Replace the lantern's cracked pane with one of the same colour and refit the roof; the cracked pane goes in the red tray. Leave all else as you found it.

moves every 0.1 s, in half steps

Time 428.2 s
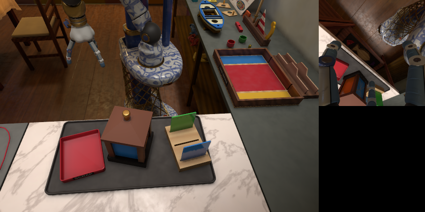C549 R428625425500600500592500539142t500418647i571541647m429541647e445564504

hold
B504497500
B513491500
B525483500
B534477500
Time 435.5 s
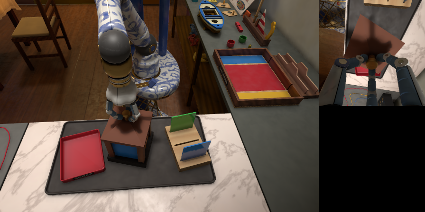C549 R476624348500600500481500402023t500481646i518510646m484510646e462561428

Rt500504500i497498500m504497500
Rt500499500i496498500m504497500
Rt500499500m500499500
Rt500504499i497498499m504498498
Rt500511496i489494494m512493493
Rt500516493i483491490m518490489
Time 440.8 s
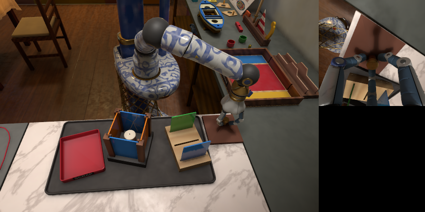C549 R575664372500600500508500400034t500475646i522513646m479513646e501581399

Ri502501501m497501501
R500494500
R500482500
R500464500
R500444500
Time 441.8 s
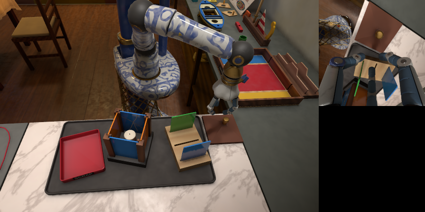C549 R561643370500600500504500400036t500474646i523513646m478513647e489571407

R403462490500508502500
R401466490502508501500
R399470489502508501500
R400474486500508502500
R398478487500508502500
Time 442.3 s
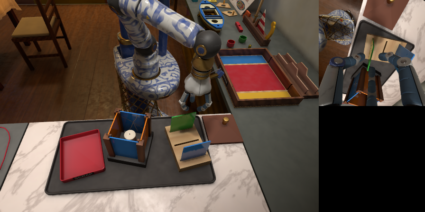C549 R532633366500600500496500400036t500474646i523513646m478513647e472563419

R396480487500508500500
R399482489500508500500e461484544
R399484489500508502500
R399488489500508502500
R398492487500508502500
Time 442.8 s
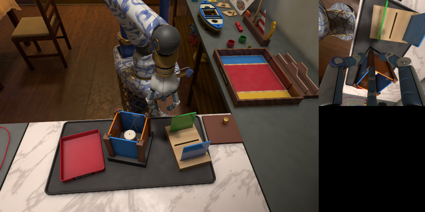C549 R504629363500600500488500401036t500474646i523513646m478513647e460560431

R396494487500508502500
R403500488500506502500
R409506490500506502500
R428510492500506502500
R454510494
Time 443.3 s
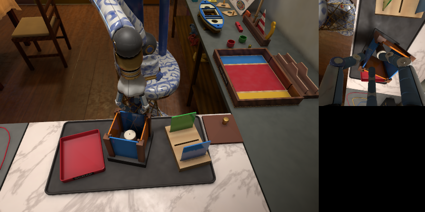C549 R480630361500600500483500402036t500474646i522513646m478513647e451561436

R475508498500502500500
hold
hold
hold
hold
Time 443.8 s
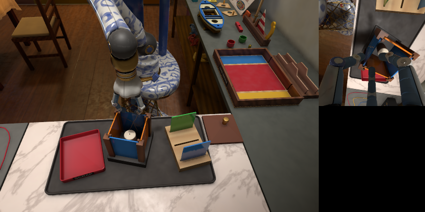C549 R478631361500600500482500402036t500474646i523513646m478513647e450562437

R500508500t500502500i498498500m503498500
R500518500t500504500i496497500m504498500
R500528498
R500534500t500503499i496498498m505497498
R500538500t500510496i486492493m514492493
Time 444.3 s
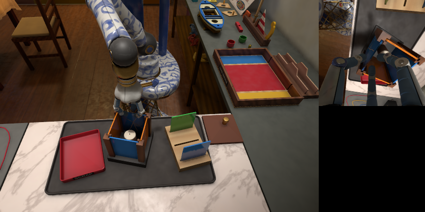C549 R478638361500600500482500402026t500478646i518510646m483510646e449563436

R500536500t500502500i497498499m503498499
R500530500t500506498i491495497m508495496
R500522502t500495503i507504504m492504504
R500512502
R500504500
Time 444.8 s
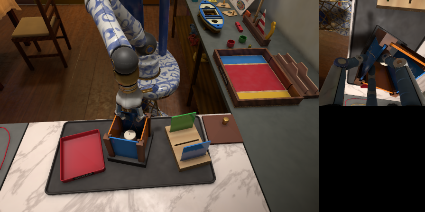C549 R478644361500600500482500402020t500480646i515509645m485508645e448564434

hold
hold
hold
hold
hold
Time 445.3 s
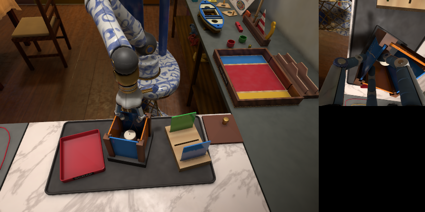C549 R478644361500600500482500402027t500478647i518510647m481510647e448564434

Rt500504500i498499500m503499500
Rt500506500i496498500m505498500
hold
Rt500506500i496498500m505497500
Rt500506500i496497500m505497500
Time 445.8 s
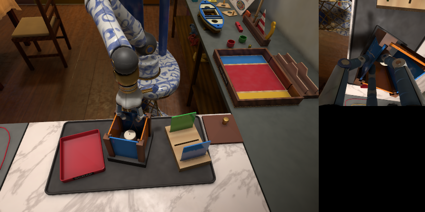C549 R478644361500600500482500402015t500485647i514508647m487508647e448564434

Rt500506500i496497500m505497500
Rt500506500i495497500m505497500
Rt500501500i495497500m505497500
Rt500500499i495497499m501499499
Ri494496499
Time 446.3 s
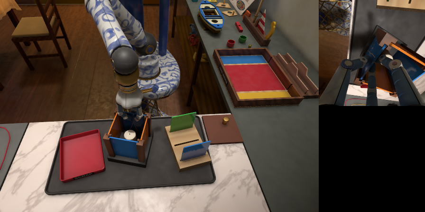C549 R478644361500600500482500402007t500488648i510506648m490506648e448564434

Ri494496499
Rt500506498i494497497m507495497
Rt500513494i488493491m515491492
Rt500518491i482489486m521488487
R500498500t500518489i481488485m519488486
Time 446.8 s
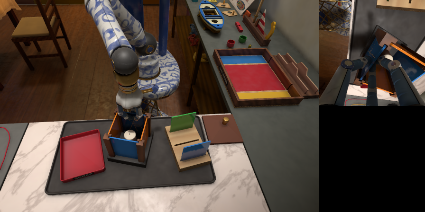C549 R478644361500600500482500402001t500490647i507505646m494505646e448564434

R500486500t500517490i482488486m518488487
R500470500m517488487
R500452500t500516491i483487487
R500438500500500502500m517487487
R500432500
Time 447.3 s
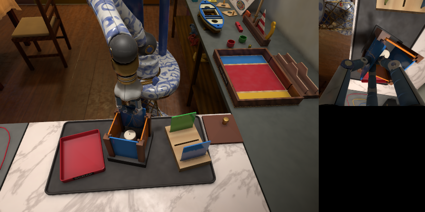C549 R478632361499600500482500402001t500490646i506505646m494505646e450562436

R500430500
R502430500
R502432500
R502432500
R500432500i484486487
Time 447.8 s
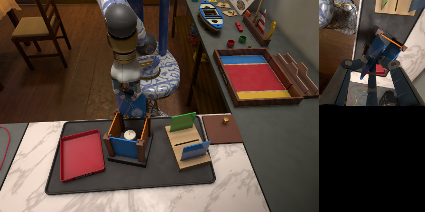C549 R479614361499600500482500402001t500490646i506505646m494505646e454560438

R498428499
R493424496498498500500
R469430481494492499500m516486487
R442442464489486498500
R419466451487484499500
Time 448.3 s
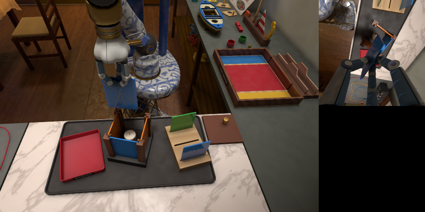C549 R472597357501600495488495401001t500490647i507504646m494504646e455561434

R411490445486482501500
R409508443486482501500
R409522443484482500500i485486487m516486487
R414540448484482500500
R419552453484482502500
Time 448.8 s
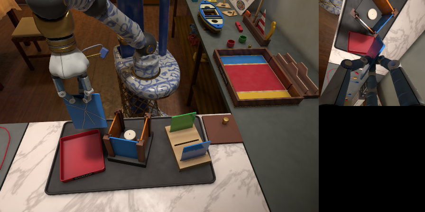C549 R446601341504598482506481402001t500489647i507504646m494504646e445569428

R428566455484482502500
R436578462484482500500
R448590469485482499500
R462596478485482499500
R476598485484482500500i486486488m515486487
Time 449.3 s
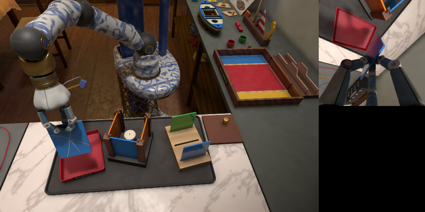C549 R432625331508595470522469408001t500489647i507504646m494504646e431580429

R486586493485486499500
R493564497490490500500
R498540499494492499500
R500520500
hold
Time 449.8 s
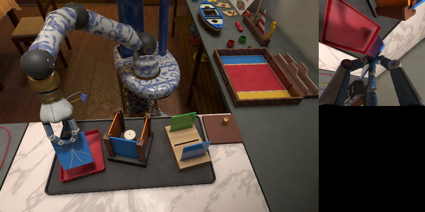C549 R430637331511593465529463412001t500489647i507503646m494504646e424586434

Rt501518490m514485488
R500498500
R500500500
R500512500
R501524498
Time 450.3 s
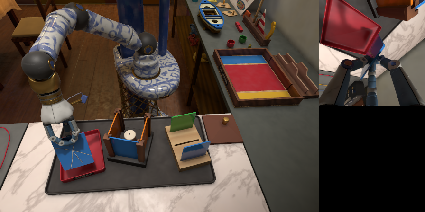C549 R430639330511593465529463412001t500489647i507503646m494503646e423586434

R503536495
R503542495t501518490i487486489
R503540495498498500500
R503538495
R499532502
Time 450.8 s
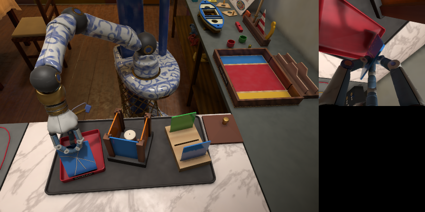C549 R431650329511593464529462412001t500489647i507503646m494503646e421590433

R496528511
R495520515
R497514515t501518489m513485488
R496508509
hold
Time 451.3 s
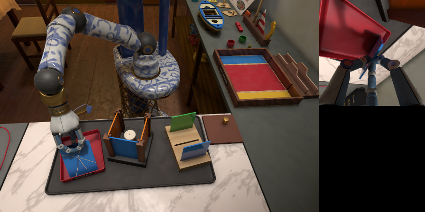C549 R430654332511593464529462412001t500488647i507503646m494503645e419591436

hold
Rt501520489i488486490m512485489
Rt501515492i490491493m510491492
Rt500505498i497496498m503496498
Rt500499500i501500500m499500500
Rt500498500i501501500m499500500
Ri502501500m498501500
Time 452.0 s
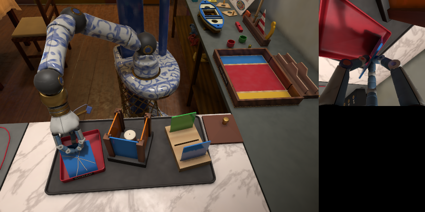C549 R430654332511593464529462412005t500486648i508504646m493504646e419591436

Rt500498499
Rt500495499i506503500m493504500
Rt500489499i510506500m489507500
Rt500483499i515509501m484509501
Rt500479498i517511501m483510501
Rt500477497i516510500m484509501
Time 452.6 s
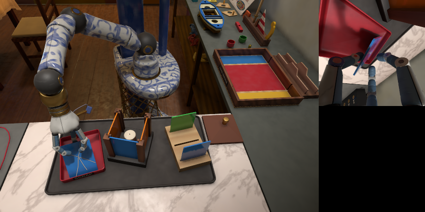C549 R430654332511593464529462412033t500471647i519510647m481511646e419591436

Rt500483497i511507500
Rt500489498
Rt500497500
Rt500501501
Rt500505502
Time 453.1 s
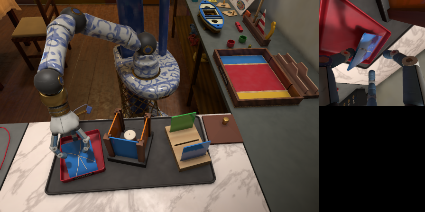C549 R430654332511593464529462412067t500450644i533519647m468519647e419591436

Rt500507502
Rt500507501
Rt500507501
Rt500506500
Rt500505500
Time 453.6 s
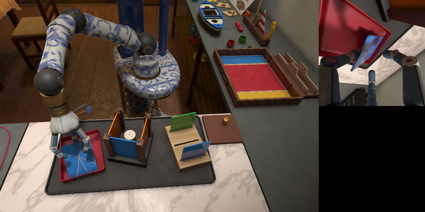C549 R430654332511593464529462412061t500459646i533519647m468519647e419591436

Rt500504500
hold
R500508502
R501516504
R497526507502500500500
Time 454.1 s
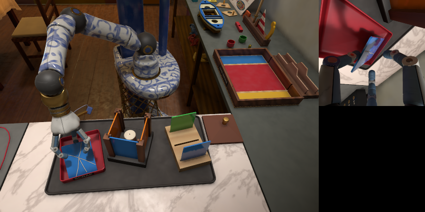C549 R430656333511593464529462412059t500462647i533519647m468519647e419591436

R494536512
R493542516504500501500t500499500
R494540518507500503500
R497538515507500503500
R496536511509500502500e496514493
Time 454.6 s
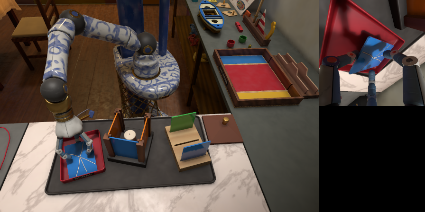C549 R428667337510594468530467411060t500461647i533519647m468519647e417594436

R496532509509500502500e497514488
R497528507507500503500e499510488
R497518507507500504500e502504489
R498510509509500504500
R496506511511502504500
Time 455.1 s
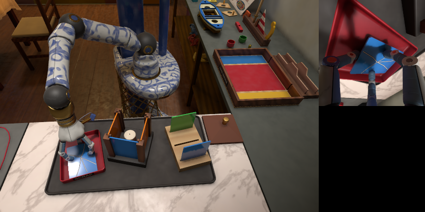C549 R428673339508596475531473409060t500461647i533519647m468519647e417596434

R496504511514502505500
R495504515518500506500
R495506515520500506500t500501500
R495504514518500506500
R496504511514500505500
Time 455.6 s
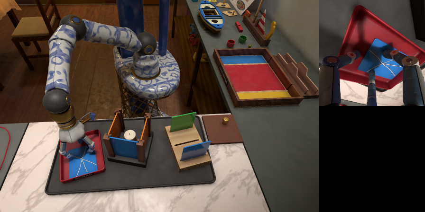C549 R426675343503599490531490405060t500462647i533519647m468519647e420595429

hold
hold
hold
R500486500t500506500i495497500m505497500
R500468500t500511500i490494500m510494500
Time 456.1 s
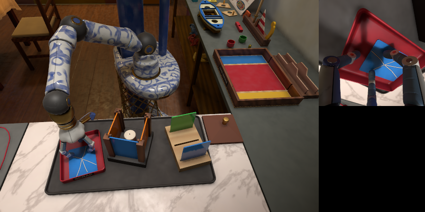C549 R426675344502600493531493405059t500462647i533519647m468519647e421595428

R506442499t500512500i489494500m511494500
R512420499t500512500i489494500m511494500
R522404499t500503500i496498499m504498499
R530398497502500501500t500511495i485492493m515491493
R542400494t500504500i496498500m504498500
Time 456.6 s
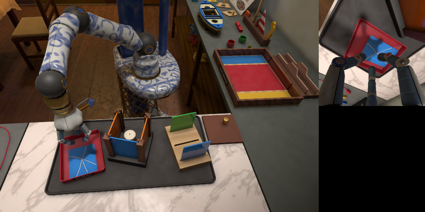C549 R430652344501600493531493405028t500477646i519511645m482511646e426586429

R552404494502502500500t500506498i493496497m507496497
R562412494502502500500t500512495i486491492m514492492
R572420493t500500502i502501502m498501502
R584432491502500501500t500503500i496497499m504497499
R590444491504502499500t500493504i509505506m491505506
